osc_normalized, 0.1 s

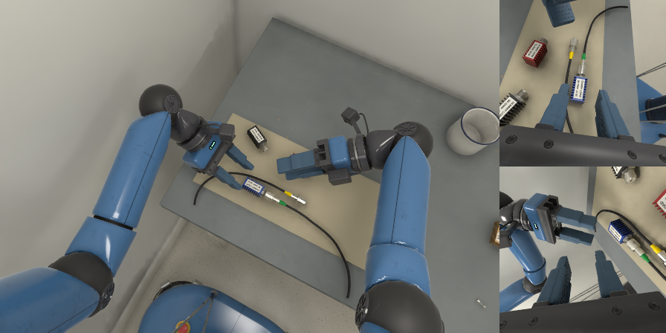R 513 48 130, -50 76 -42, 20 -37 -91, 36. L 474 133 70, -2 -71 -71, -100 2 0, 38. Base. Camera 268 3 871, 27 14 -95, 48 -88 0

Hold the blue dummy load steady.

[0.000, 0.000, 0.000, 0.000, 0.000, 0.000, 0.24, 0.001, -0.014, -0.021, 0.000, 0.000, 0.000, 0.18, 0.000, 0.000, 0.000]
